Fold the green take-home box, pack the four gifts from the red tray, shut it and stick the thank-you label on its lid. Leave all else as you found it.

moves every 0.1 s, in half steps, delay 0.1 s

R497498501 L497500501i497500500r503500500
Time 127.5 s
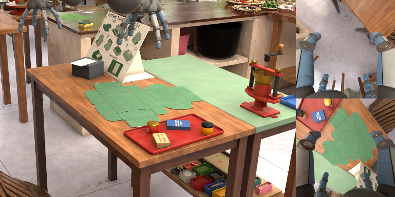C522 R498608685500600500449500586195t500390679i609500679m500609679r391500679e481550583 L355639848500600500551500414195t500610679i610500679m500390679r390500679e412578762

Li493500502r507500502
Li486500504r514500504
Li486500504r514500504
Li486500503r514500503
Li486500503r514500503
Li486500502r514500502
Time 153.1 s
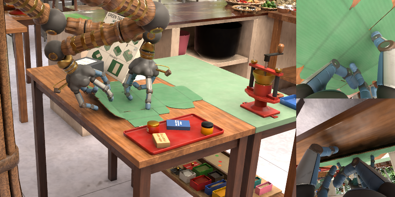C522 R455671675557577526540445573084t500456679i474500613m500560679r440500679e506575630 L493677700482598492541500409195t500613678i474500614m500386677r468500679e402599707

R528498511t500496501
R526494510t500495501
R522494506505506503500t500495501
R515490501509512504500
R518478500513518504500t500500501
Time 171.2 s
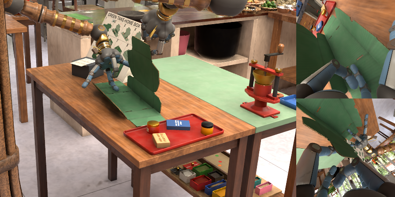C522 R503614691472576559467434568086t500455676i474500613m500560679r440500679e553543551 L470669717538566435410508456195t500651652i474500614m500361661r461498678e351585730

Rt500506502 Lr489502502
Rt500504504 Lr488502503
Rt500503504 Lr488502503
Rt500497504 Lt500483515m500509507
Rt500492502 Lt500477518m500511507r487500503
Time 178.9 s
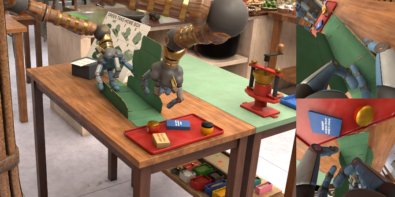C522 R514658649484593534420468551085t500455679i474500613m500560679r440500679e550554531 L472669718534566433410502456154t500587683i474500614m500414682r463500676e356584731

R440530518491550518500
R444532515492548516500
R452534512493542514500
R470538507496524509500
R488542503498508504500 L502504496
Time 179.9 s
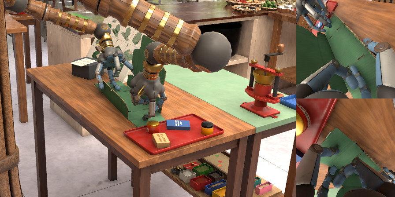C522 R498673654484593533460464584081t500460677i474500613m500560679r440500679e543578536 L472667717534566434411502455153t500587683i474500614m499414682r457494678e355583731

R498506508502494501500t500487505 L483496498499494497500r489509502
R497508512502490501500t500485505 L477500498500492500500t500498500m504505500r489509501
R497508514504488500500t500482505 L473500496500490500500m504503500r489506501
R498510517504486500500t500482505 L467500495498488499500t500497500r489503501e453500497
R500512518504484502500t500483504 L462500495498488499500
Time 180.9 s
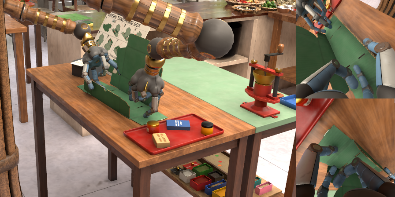C522 R496672661478594527443465574087t500454679i474500613m500560679r440500679e546572550 L457667716548566443422502437150t500586683i474500614m499416682r451504678e330583729

R491514531507478503500t500499502e496506531 L458500491498484499500
R490514531507480503500t500500502 L459502489501484498500
R489510528507482503500 L461500490501484498500
R487508527505482504500t500494502 L463500489499484497500
R488508525505482504500t500489503 L465500490499486497500
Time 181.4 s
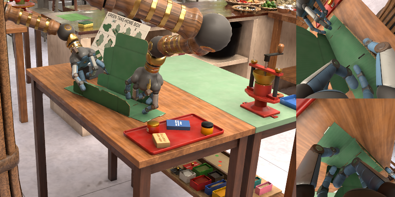C522 R495673667474594524432465565080t500460678i474500613m500560679r440500679e546570560 L447667714556567451433502426150t500586683i474500614m499416682r451504678e312581724

R489508523504484502500t500484503 L469500490501488498500
R490508520504488502500t500481503 L473502491501488498500
R492508516503490504500t500480503 L478500494501490498500
R496510513503492504500t500480504r498500501 L483502494500494500500
R498510508504494502500t500483505 L488508497500496500500
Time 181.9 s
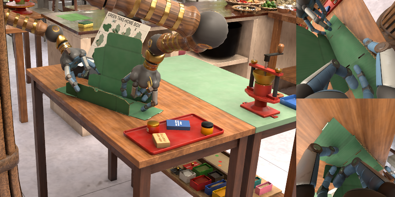C522 R492673674471593521424464554085t500456677i474500613m500560679r441500679e545570567 L439667712563566459444502417151t500586683i474500614m500416682r450505678e301580719

R500510504504494502500t500489505r498501501 L492512498e495508493
R501512503t500494505 L495516497501498498500e498510495
R501510503t500498505r499502500 L496516498r489492501
R500500504e499504497 L499514497499500497500m500504500r487491502
R497488505e502496496 Lr487491502
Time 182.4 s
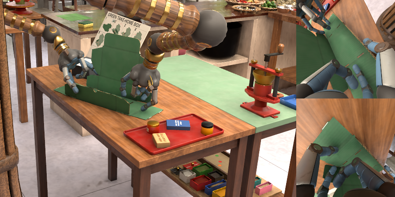C522 R492672674471594519423465553085t500456679i474500613m500560679r440501680e545570569 L437668712563567461446502416151t500586683i474500614m503415682r456503677e300579718

R498466504t500499498r501499499e506486492 Lr487491502
R500448500t500499497r501498499e510476489
R499460497t500502497r501497498 Lr487491503
R499484497r500499499
Rr499501500
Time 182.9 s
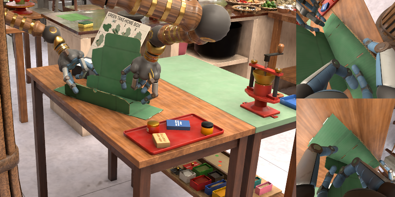C522 R491665676470593521423463551087t500454679i474500613m500560679r441500679e547565568 L437668712563568461446501416153t500586683i474500614m504413682r457501676e300578719

Rt500501500
Rr499501501 Lm496504499r487499503
Lm496514501
hold
Lr487497503
Lr487494503
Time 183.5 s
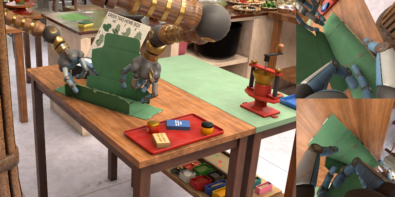C522 R491664675469593521423463551085t500455679i474500613m500560679r440500679e547565568 L437668712563568461446502416150t500586683i474500614m502416682r457502677e300578719

Lr487491503
hold
hold
hold
hold
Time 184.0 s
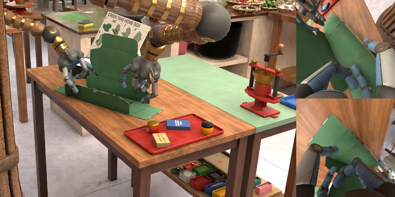C522 R491664675469593521423463551085t500455679i474500613m500560679r440500679e547565568 L437668712563568462447502416148t500586683i474500614m502418682r457501677e300579718

R520494485506484496500
R542488469510468494500
R553486464513460491500
R556490472516456490500e510482465
R557502488516454490500e505490485
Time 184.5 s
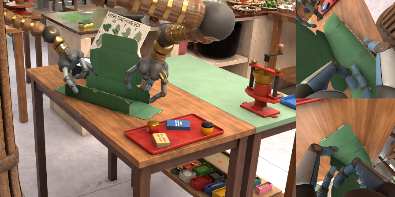C522 R500662669469593521411464528085t500455679i474500613m500560679r440500679e548563561 L437668712563568462447502415148t500586683i474500614m502418682r457501677e300578718

R555514507514454489500e498504504
R552526525514454489500e493516523
R548534534513456491500e489526532
R537538529512466493500e488528530
R522536519509480495500e489524523
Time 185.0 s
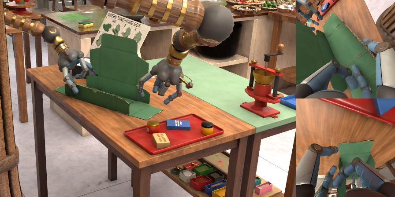C522 R514668674468593520406471484085t500455679i474500613m500560679r440500679e548564562 L437668712563568462447502415148t500586683i474500614m502419682r457501677e299579719

R510524507504492495500
R502508501
hold
hold
R478500509
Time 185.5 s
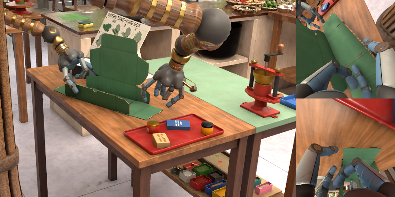C522 R516672676469593521406474478085t500455679i474500613m500560679r440500679e546567565 L437668712563568462447502415148t500586683i474500614m502419682r457501677e299579718

R457500515
R453498495
R464498469e504496482
R467498457e507494472
R466500459e505498476
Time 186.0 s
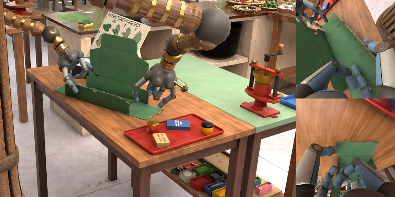C522 R507672674470593521406474478085t500455679i474500613m500560679r440500679e546567565 L437668712563568462447502415147t500586683i474500614m502419682r457501677e299578719

R460500467r502501500e502502483
R455500478r503502500e500502496
R451500496r505503499
R449500513r505504499
R444500533
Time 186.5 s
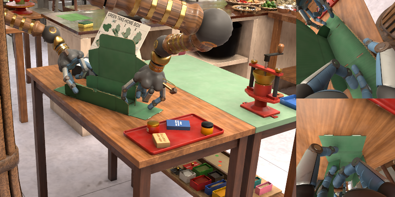C522 R495672669470593521406474478085t500455679i474500613m499560679r442500678e547567562 L437668712563568462446502416146t500586683i474500614m502421682r457500677e299579718

R449500537m501500500r499503500
R498500504m502502500r493500501e498500508 Lr488500502
R551498463m503503500r489498502e512486457 Lr487500503
R566498446m504504500r488495501e515486438
R552500448m504504500r496497500e508494446 L502510496r487497503
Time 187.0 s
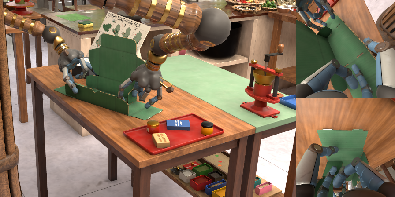C522 R495672669470593521406474478085t500455679i474500613m500560679r438501679e546568564 L437668712563568461446502416147t500587683i474500614m502421682r458502677e300579719

R542500456m502503500r503499499e507492454 Lr487496503
R534500461m500501500r506501500e506492461 Lr487494503
R520500477m497499500r505501500e502496477
R507500490m497498500e500500496
hold
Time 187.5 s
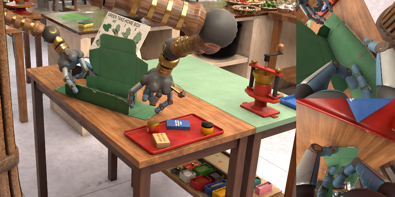C522 R504672659469593521406474478087t500455679i474500613m501562679r440500679e548566552 L437668712563568462446502416147t500587683i474500614m502420682r457501678e300579719

hold
R488498474m500499500
R474498454
R460500476500502500500
R458500517e498506532
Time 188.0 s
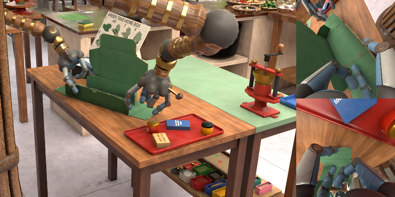C522 R501672654469593521406474478086t500455679i474500613m500560679r440500679e548565547 L437668712563568462446502416147t500587683i474500614m502420682r457501678e300578719

R480500546
R508500557
R507500554
R490498548m499499500
R473498542m498498500 Lr490498501
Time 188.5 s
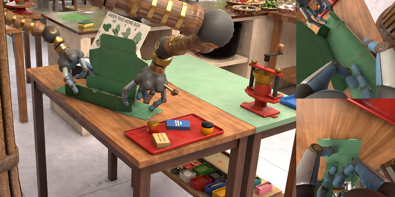C522 R498672665469593520406474478085t500455679i474500613m501560679r440500679e547567558 L437668712563568462446502416146t500586683i474500614m502420682r457501678e300578719

R458498535m496499500e491506547
R449500535m495501501e489506550 Lr490497501
R443500539m493505501e485510553 Lr487496502
R441500538m492510501r498501500e484514552 Lr487494503
R450500529m496512501r496502500e486510542 Lr487493503
